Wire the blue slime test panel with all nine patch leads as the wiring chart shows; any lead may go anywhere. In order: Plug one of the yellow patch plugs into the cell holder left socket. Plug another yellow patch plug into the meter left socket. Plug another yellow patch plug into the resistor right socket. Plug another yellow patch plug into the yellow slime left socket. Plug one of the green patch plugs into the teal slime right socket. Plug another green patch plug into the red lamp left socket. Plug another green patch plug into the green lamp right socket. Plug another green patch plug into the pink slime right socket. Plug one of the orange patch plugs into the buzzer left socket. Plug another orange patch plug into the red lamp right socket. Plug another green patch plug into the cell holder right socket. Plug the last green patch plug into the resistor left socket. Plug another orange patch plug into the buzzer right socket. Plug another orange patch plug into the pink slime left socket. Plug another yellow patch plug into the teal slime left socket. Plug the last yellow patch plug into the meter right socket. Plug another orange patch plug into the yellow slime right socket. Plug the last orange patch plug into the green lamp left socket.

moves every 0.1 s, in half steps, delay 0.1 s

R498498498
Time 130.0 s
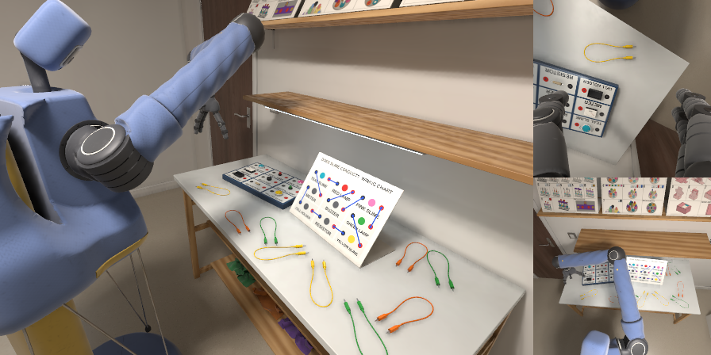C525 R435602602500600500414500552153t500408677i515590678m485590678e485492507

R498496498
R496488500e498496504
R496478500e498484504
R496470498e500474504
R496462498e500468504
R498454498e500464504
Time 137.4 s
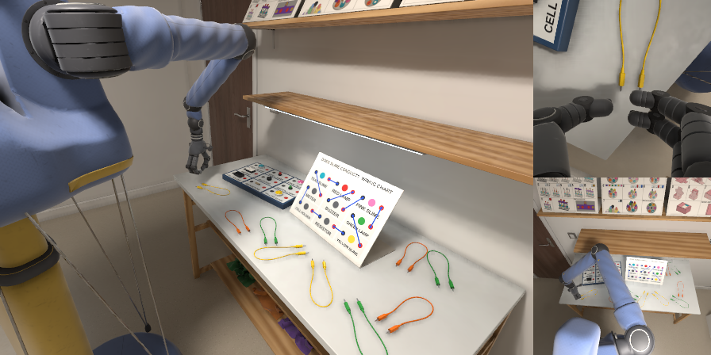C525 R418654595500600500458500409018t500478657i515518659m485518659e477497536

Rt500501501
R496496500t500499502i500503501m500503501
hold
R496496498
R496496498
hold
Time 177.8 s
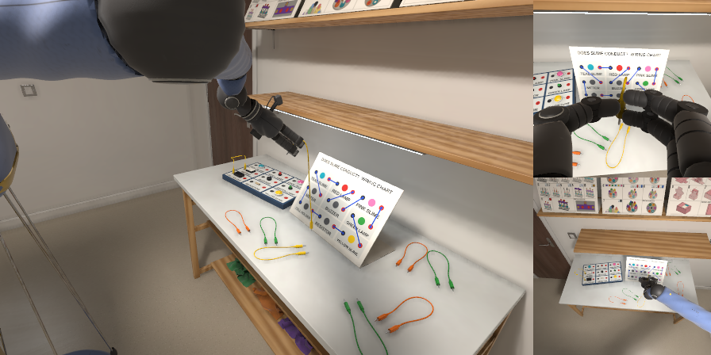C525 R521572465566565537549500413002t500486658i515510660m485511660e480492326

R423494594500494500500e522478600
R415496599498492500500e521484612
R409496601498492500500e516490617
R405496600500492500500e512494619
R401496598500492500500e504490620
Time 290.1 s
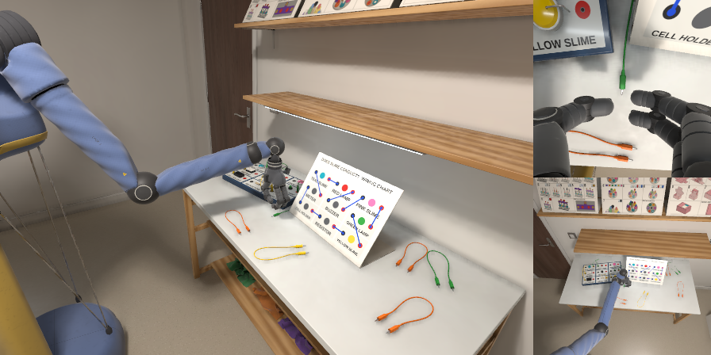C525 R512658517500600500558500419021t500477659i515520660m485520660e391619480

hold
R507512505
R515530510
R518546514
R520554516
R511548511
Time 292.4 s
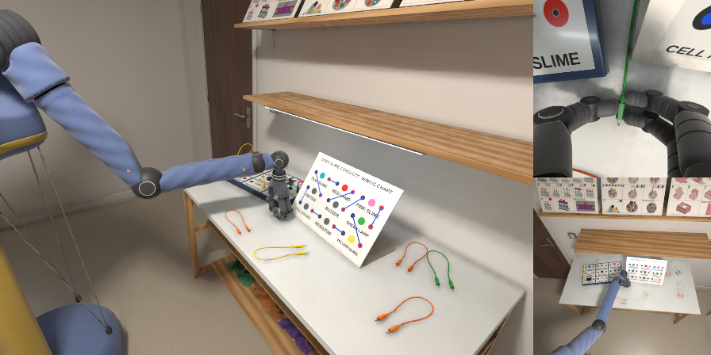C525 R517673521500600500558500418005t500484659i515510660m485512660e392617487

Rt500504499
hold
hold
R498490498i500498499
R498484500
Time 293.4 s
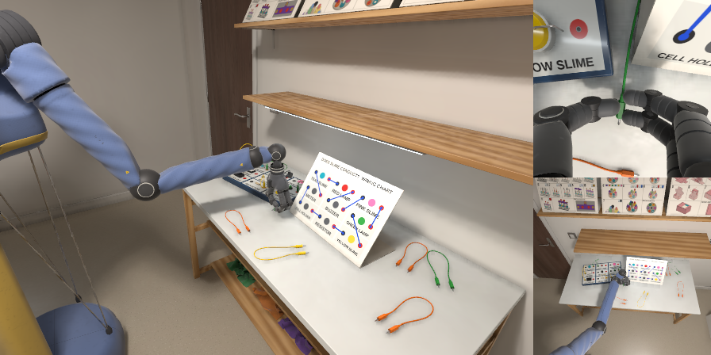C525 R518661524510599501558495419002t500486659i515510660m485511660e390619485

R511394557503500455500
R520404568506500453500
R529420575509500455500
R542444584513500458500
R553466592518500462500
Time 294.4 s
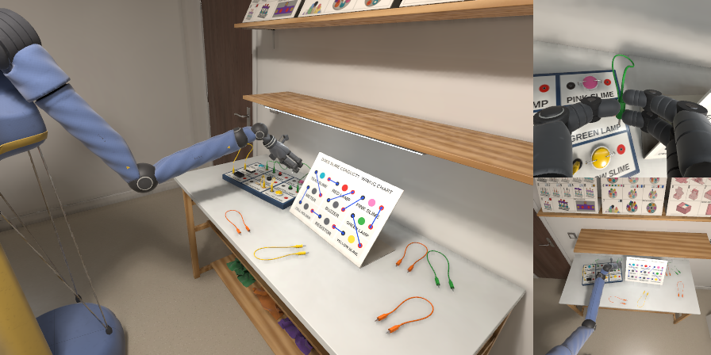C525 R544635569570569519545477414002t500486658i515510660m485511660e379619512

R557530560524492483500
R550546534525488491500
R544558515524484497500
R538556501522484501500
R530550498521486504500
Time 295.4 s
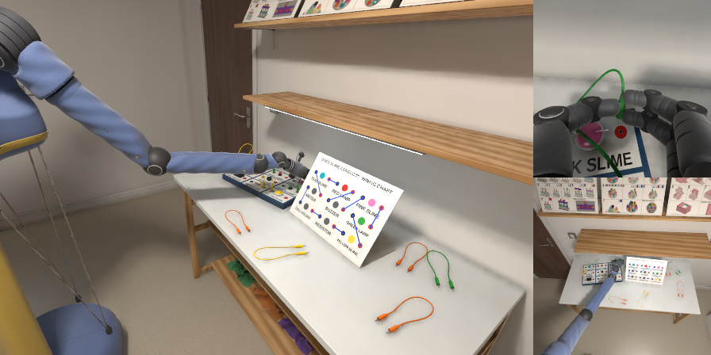C525 R563654581569554548557499418002t500486658i515510660m485511660e390609521

R498496498
hold
hold
hold
R498496498
R500506498
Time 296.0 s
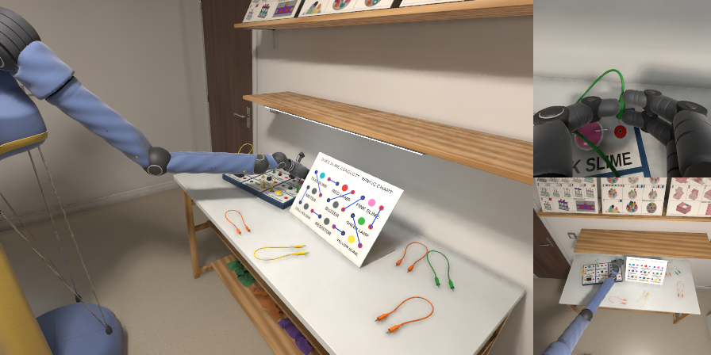C525 R563654580569554548557499418002t500486658i515510660m485511660e390609521

R502516496
R500518496
R497512494
R493506495
R491504495
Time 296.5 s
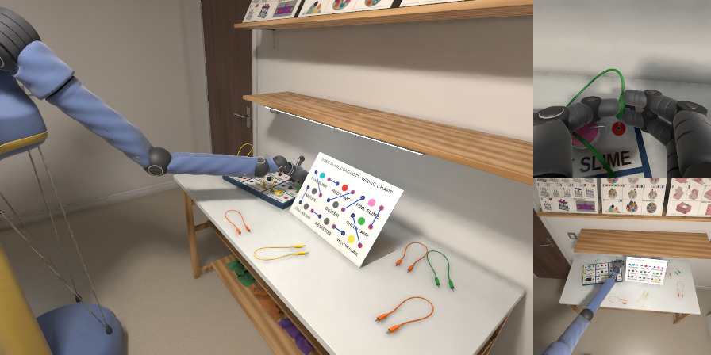C525 R564658580569554548557499418002t500486658i515510660m485511660e391609520

R487508495
R487510493
R489508495
R491504495
R489502495
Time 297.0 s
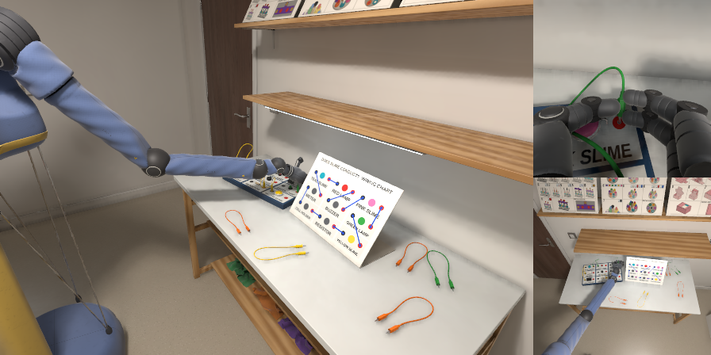C525 R562660579569554548557499418002t500486658i515510660m485511660e389610520

R487502493
R485500492498500500500
R483500492496500500500
R481500490492500503500
R480500488489500509500
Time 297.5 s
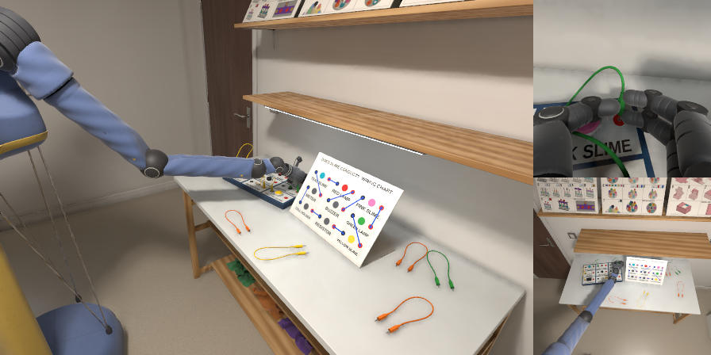C525 R560659578569555547557497418003t500485659i515510659m485511660e387612519

R483500490486500516500
R485500492482500520500
R491496495478502531500
R496492498475502541500t500505497
R498492500473502546500t500506497m500499500
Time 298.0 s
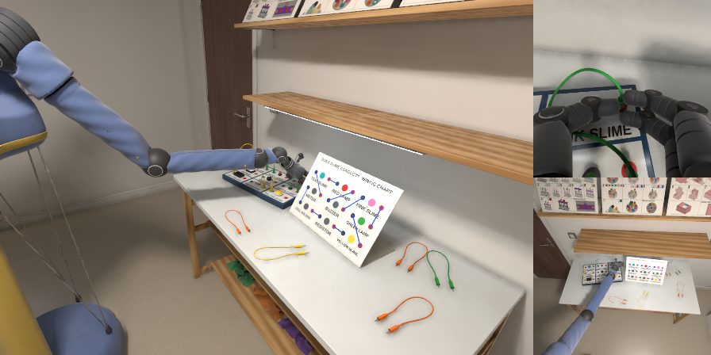C525 R557659576557573537557496418000t500486659i515510659m485507658e390610519

R498494500471500548500
R500496500473500546500
R500500500477500541500t500505497
R498504496483500528500
R495510495492500515500
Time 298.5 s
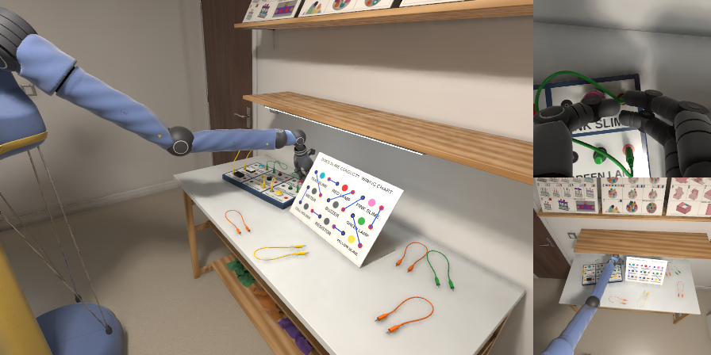C525 R557659576523596516557500418000t500486659i515510658m485506658e419583520

R493514495
R494516497
R496516497
R498516498
R500516500
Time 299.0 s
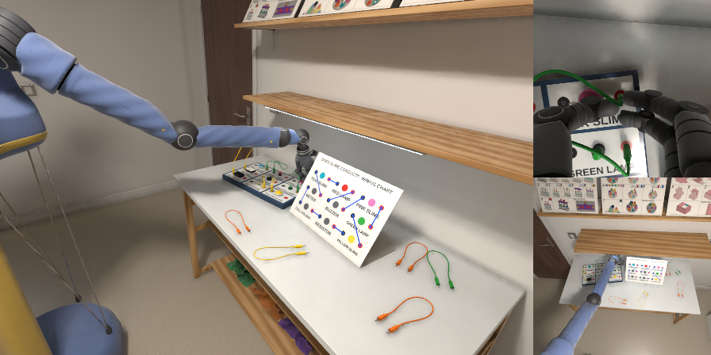C525 R557660575521597516557501418001t500485659i515510657m485506658e421581520

R500512502
R498512502
R494512503
hold
R494514501
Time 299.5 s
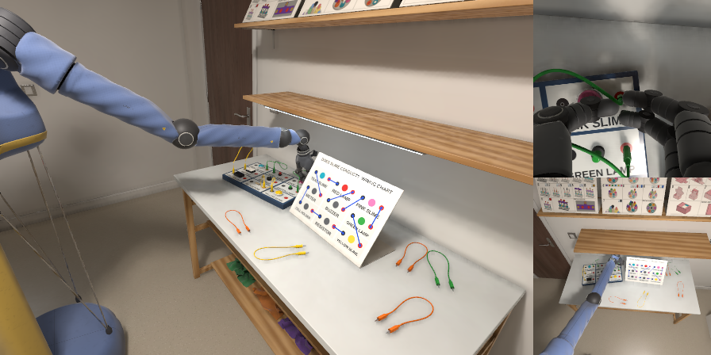C525 R557660575521597516557501418001t500485659i515510656m485506658e422580520

R494514499
hold
hold
R494508499t500504498i500497501
R494504499t500501500i500499501
R494502501t500499500i500501500m500501500
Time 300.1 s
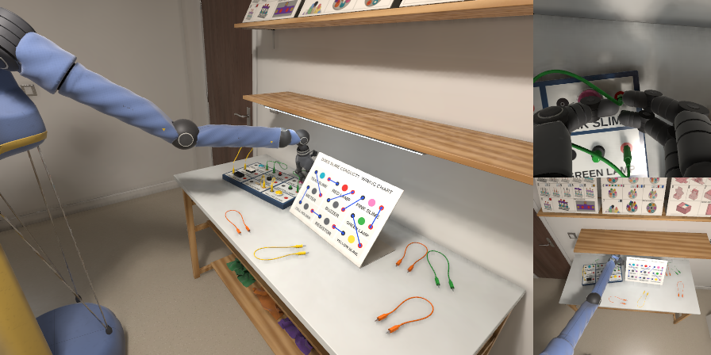C525 R557660575521597516557501418001t500485659i515510656m485506658e421580520

R494498501t500497500i500503500m500503500
R494496501t500496500i500504500m500504500
R494492499t500494500i500507501m500508500
R492486497t500495500i500512504m500511501
R489480493i500509504m500510502
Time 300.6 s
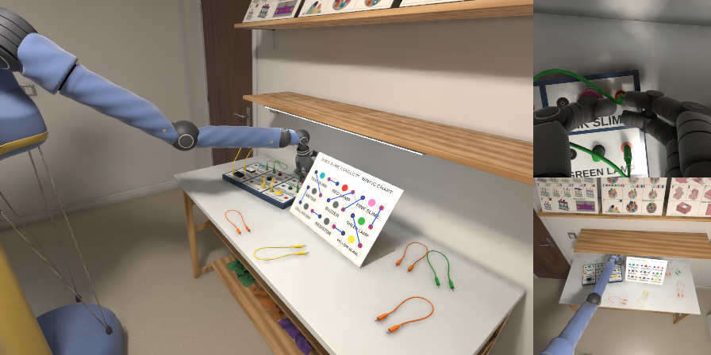C525 R557660575520597515557501418011t500480659i515514656m485512658e420582520

R480468488i500505503
R472456483502500498500
R461448480503500492500i500500501m500502500
R453446479504500485500m500501500
R445450476507498477500
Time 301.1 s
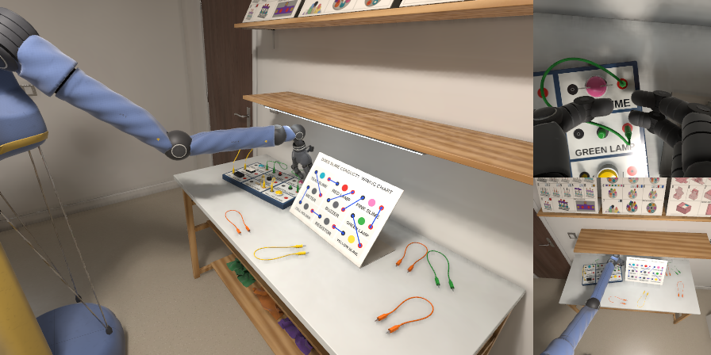C525 R550651571525595517558500418021t500477659i515521660m485520660e407597516

R438454473510498469500e403594465
R434460468510498463500e391594461
R428456452511498460500e376590460
R422450439513498458500e365582468
R427446428512500462500e374566475
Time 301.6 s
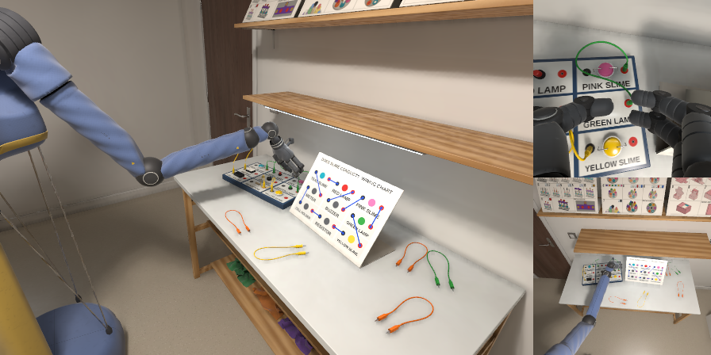C525 R533638562552581526557489419021t500477659i515521660m485521660e375623507

R435448431508500467500e394548489
R453458447505500475500e425528497
R470472465504500485500e452516502
R486484482501500492500e480506500
Re496502498
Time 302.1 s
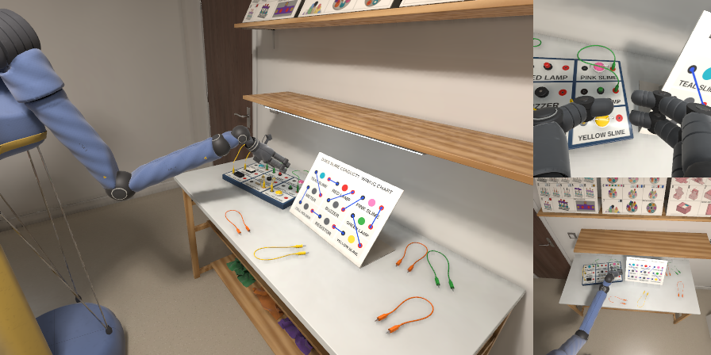C525 R521628549568567531555482418021t500477659i515521660m485521660e356630506

hold
hold
hold
B499498498
B498493494
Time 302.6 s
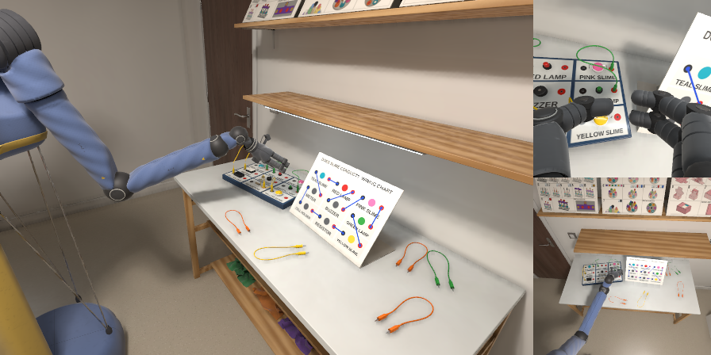C525 R521628548569566530554481418021t500477659i515521660m485521660e356631505

B496488489
B493483483
B491478478
B489473474
B488469470
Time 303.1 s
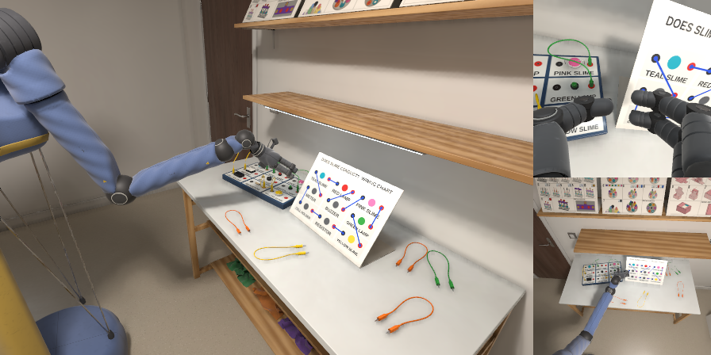C525 R532628527571566526549481415021t500477659i515521660m485521660e366631491

B486465466
B484461463
B483458460
B482455457
B481453455
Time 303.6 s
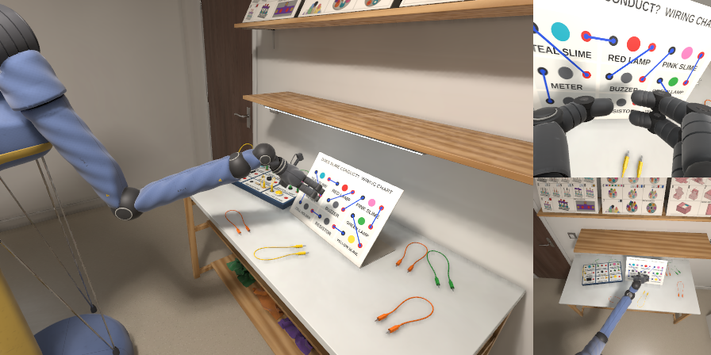C525 R553628474573566516537481409021t500477659i515521660m485521660e385631460

B480452453
B479451452
B479451452
B479451453
B480452453
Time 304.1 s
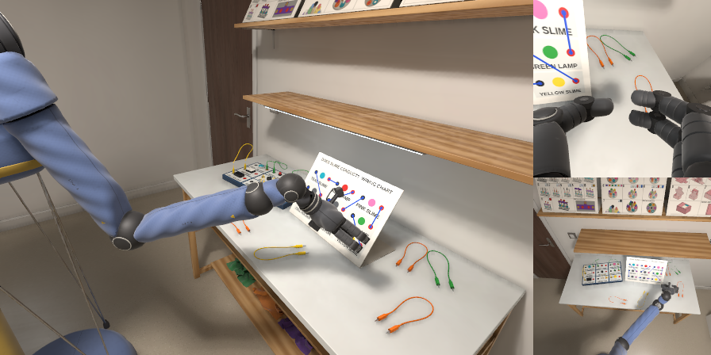C525 R569628411575566505523481404021t500477659i515521660m485521660e399631428

B481453454
B481455456
B482457459
B484460462
B485464465
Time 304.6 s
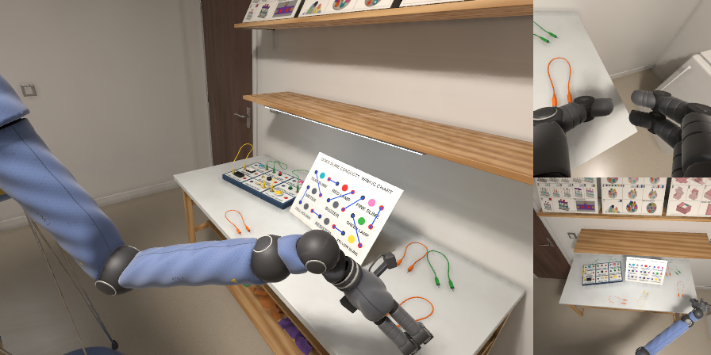C525 R574628335575566491505481402021t500477659i515521660m485521660e410631380

B487468469
B489472473
B490476477
B492481482
B495487487
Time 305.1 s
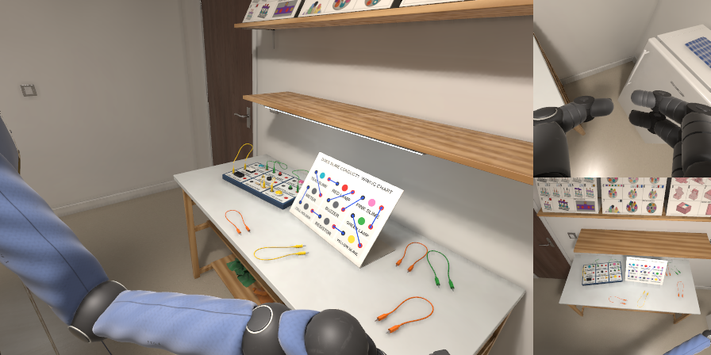C525 R571628292573566484495481402021t500477659i515521660m485521660e412631355

B497492492
hold
hold
R496496502500500500500
R499496512500498502500
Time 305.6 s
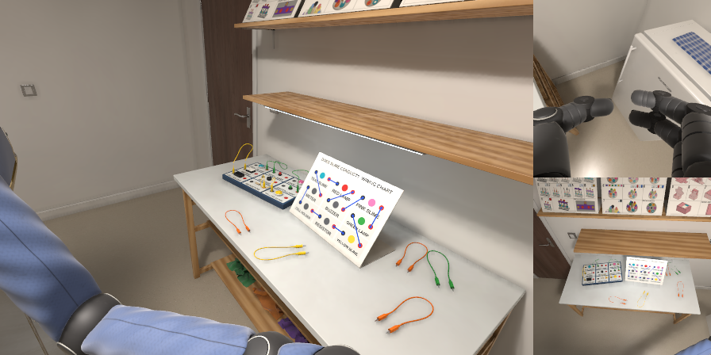C525 R570627285573566482493481402021t500477659i515521660m485521660e412631352

R501498528499498506500
R504500554497496512500
R505502578498494518500
R508510600497490525500
R511520611497488529500
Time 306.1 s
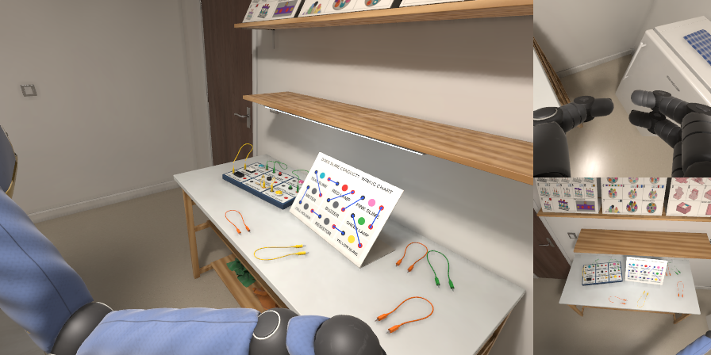C525 R571629298566573484499479402021t500477659i515521660m485521660e412631339

R512532615498486532500
R512536615500486532500
R512538613500484532500
R512540615502482534500
R512540613502484534500
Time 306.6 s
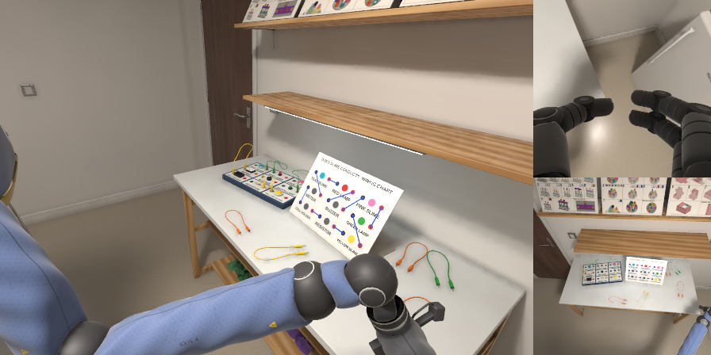C525 R574640329545589488517479404021t500477659i515521660m485521660e424625333

R512538615504484532500
R512540613504482532500
R512540613506482532500
R511536609506484530500
R509532606505486526500
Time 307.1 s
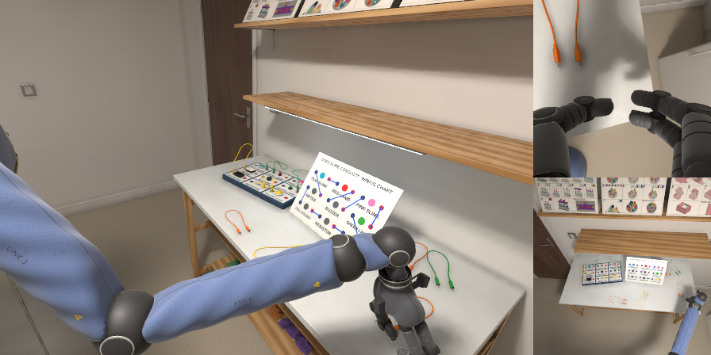C525 R577652359518598495536489407021t500477659i515521660m485521660e441616348

R508524600504488520500
R507514590504490516500
R505504576503494512500
R503498562503496508500
R501496544
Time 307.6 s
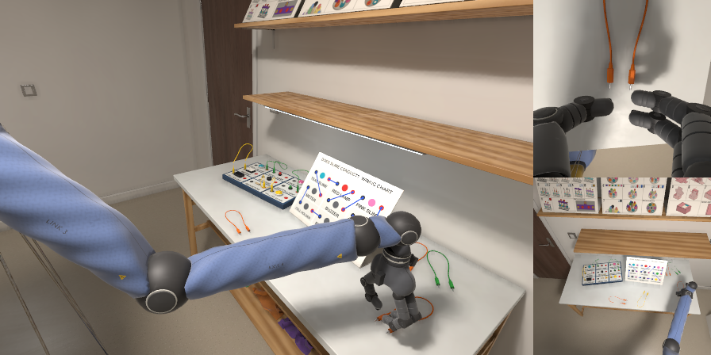C525 R580658382502600499545498411021t500477659i515521660m485521660e450608360

R499496526502498502500
R499494510
hold
hold
hold
hold
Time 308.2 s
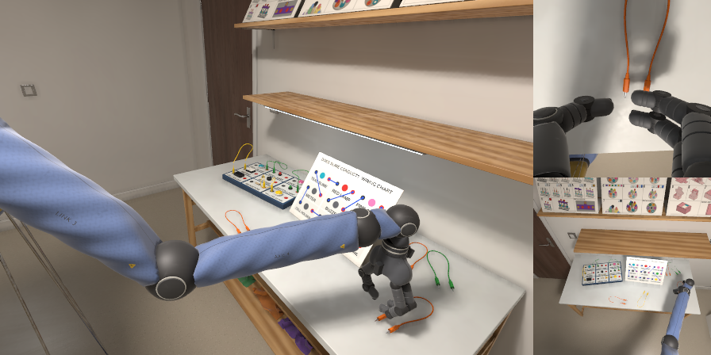C525 R580658389500600500547500411021t500477659i515521660m485521660e452606364

R498498498
hold
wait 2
R506512501
R515528504500502500500
R519540506500504500500
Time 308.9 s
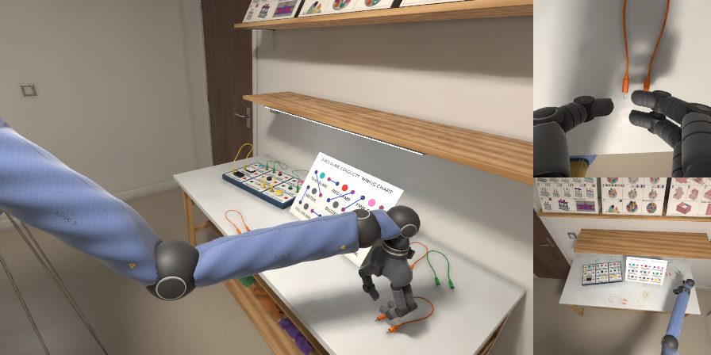C525 R582660389500600500546500411021t500477659i515521660m485521660e454604365

R519542506
R510536503
R500522502
R496510502
R495502505
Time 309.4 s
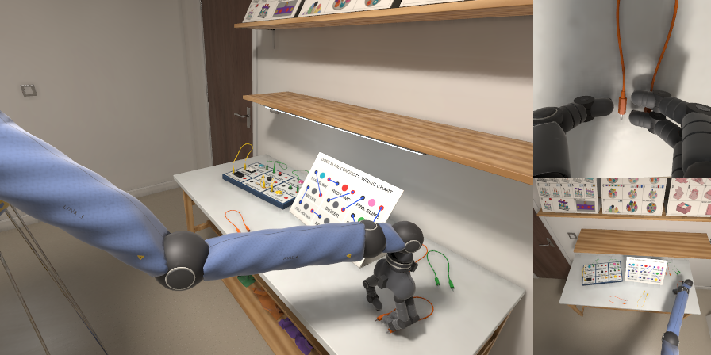C525 R585670390499600500545500411021t500477659i515521660m485521660e456602367

R491500513
R486500522
R485500526
R485502524
R490506513
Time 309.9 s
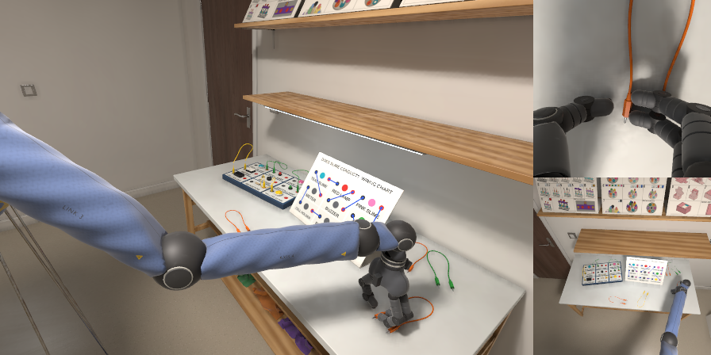C525 R583671393500600500545500411021t500477659i515521660m485521660e454603368

R495508505
hold
hold
Rt500504500i500496500m500496500
Rt500505500i500495500m500495500
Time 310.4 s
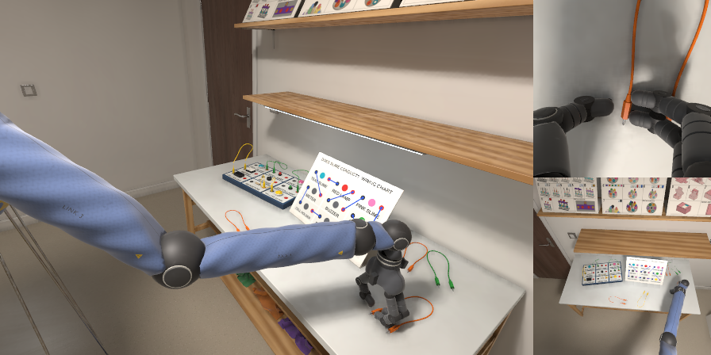C525 R582673395500600500545500411020t500478658i515520660m485520660e454603369

hold
R496498498t500503500i500496500m500496500
Rt500503501i500496501m500496501
Ri500496501m500496501
Rt500503500i500496500m500496500
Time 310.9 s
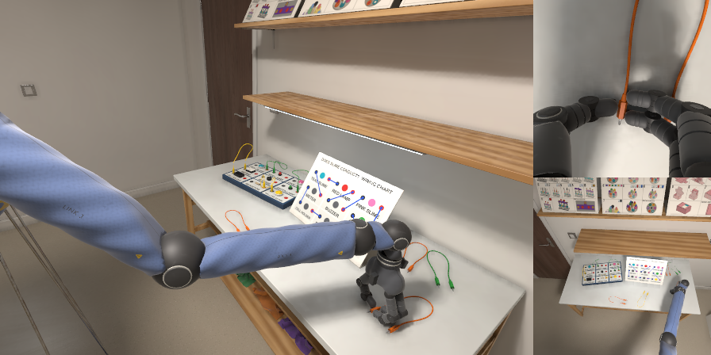C525 R582673395500600500545500411007t500484659i515514660m485513660e454604369

Rt500504500i500495500m500495500
Rt500500499i500499500m500499500
Rt500501499i500499499m500499499
Rt500503498i500497498m500497498
R496498500
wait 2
R496496498
Rt500501499i500500499m500500499
R498496498t500496500i500505500m500505500
